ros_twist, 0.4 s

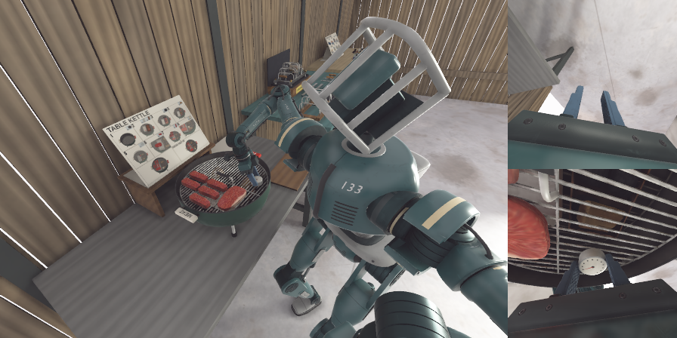R 152 -381 214, -26 19 -95, -58 -82 0, 48. L 391 304 380, 31 0 -95, 1 100 1, 34. Base. Camera 484 305 856, -34 -72 -61, -88 48 -7

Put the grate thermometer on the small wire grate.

right_twist: {linear: {x: 0.000, y: 0.000, z: -0.002}, angular: {x: 0.00, y: 0.01, z: 0.00}}
right_gripper: {position: 0.038}
left_twist: {linear: {x: 0.000, y: 0.000, z: 0.000}, angular: {x: 0.00, y: 0.00, z: 0.00}}
left_gripper: {position: 0.034}
cmd_vel: {linear: {x: 0.000, y: 0.000}, angular: {z: 0.000}}
